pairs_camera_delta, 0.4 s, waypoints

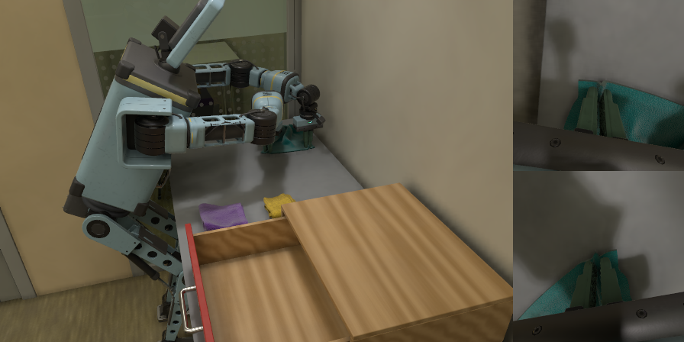R 46 -89 1718, 4 87 50, -93 -15 34, 8. L 208 -109 1738, 5 87 50, -96 18 -22, 5. Base. Camera 793, -5 -87 -50

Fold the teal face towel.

R: position x=-6 y=-17 z=-20 rotation rx=-0.1 ry=+0.3 rz=+0.2 grip=+1 | L: position x=-5 y=-17 z=-20 rotation rx=+0.4 ry=-0.2 rz=+0.2 grip=-5 | base forward=+0 left=+0 turn_left=+0.0
